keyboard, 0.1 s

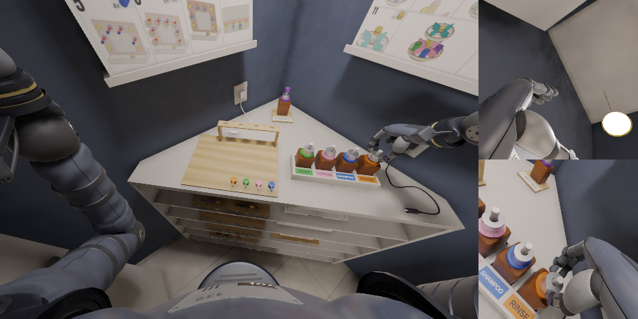R 439 394 337, -1 100 0, -12 0 99, 24, tips 15 26 124, 24 65 126, 6 66 125, -10 43 56, -22 41 51. L -232 -41 208, 62 -70 35, 67 71 24, 96, tips 15 12 123, 21 -106 124, 4 -106 125, -13 -107 122, -28 -104 102. Camera 1394, 0 78 62, 100 0 0

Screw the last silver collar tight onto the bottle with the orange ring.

R> k1 e8 x15 thumb 1 1 -1 index 0 -2 -1 middle 0 -2 -1
